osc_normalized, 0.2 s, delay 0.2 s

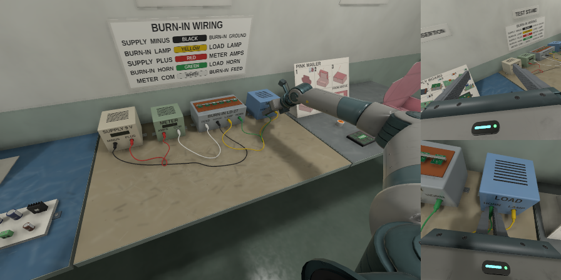R 769 -619 56, 68 -2 -73, -3 -100 0, 11. L 443 518 328, 91 -40 -7, -41 -90 -12, 128. Base. Head -22 40. Camera 133 -33 543, 71 -28 -65, -37 -93 0

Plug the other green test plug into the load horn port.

[-0.002, 0.003, 0.000, 0.005, 0.008, 0.001, 0.54, -0.003, 0.003, -0.001, 0.000, 0.000, 0.000, -1.00, 0.000, 0.000, 0.000, 0.000, 0.000]
